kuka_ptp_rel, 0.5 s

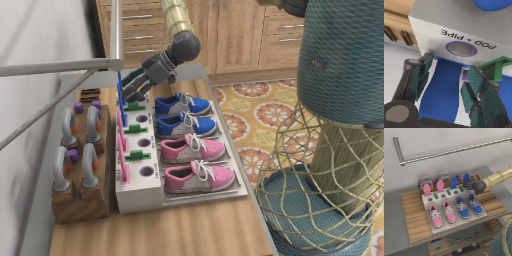R joints 97 59 71 133 -151 -85 -78, 709 -271 127, 77 -26 -58, 33 95 1, 58. Torso joints 568. Base. Camera 971 645 721, -37 -69 -63, -88 47 0

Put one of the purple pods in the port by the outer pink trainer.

PTP_REL {A1 1.86, A2 1.40, A3 2.67, A4 3.40, A5 4.45, A6 -2.31, A7 1.68}
SET_torso({t1 -2.2})
